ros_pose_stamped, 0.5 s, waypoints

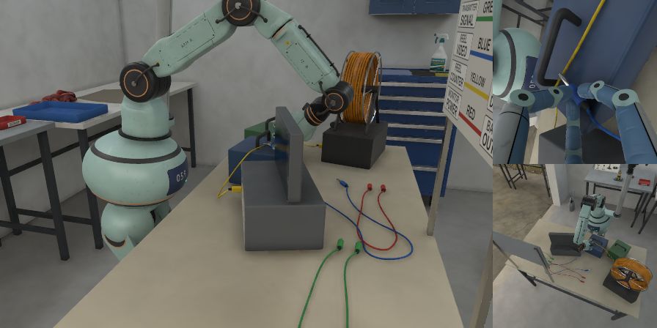R 381 60 135, -70 27 -66, 62 -23 -75, 11, tips 0 -13 144, 13 5 144, -13 5 144. Base. Camera 605 -1088 493, -25 90 -34, 96 27 0
pose: {position: {x: 0.3806, y: 0.0595, z: 0.1352}, orientation: {x: -0.749, y: -0.519, z: 0.233, w: 0.340}}
gripper: {position: 0.0110}
thumb: {thumb_x: 0.0000, thumb_y: -0.0130, thumb_z: 0.1437}
index: {index_x: 0.0130, index_y: 0.0053, index_z: 0.1443}
middle: {middle_x: -0.0127, middle_y: 0.0046, middle_z: 0.1440}
base: {forward: 0.0000, left: 0.0000, turn_left: 0.000}

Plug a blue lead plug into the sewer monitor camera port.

pose: {position: {x: 0.3808, y: 0.0592, z: 0.1405}, orientation: {x: -0.749, y: -0.519, z: 0.234, w: 0.340}}
gripper: {position: 0.0000}
thumb: {thumb_x: 0.0000, thumb_y: -0.0136, thumb_z: 0.1436}
index: {index_x: 0.0075, index_y: 0.0048, index_z: 0.1421}
middle: {middle_x: -0.0082, middle_y: 0.0053, middle_z: 0.1419}
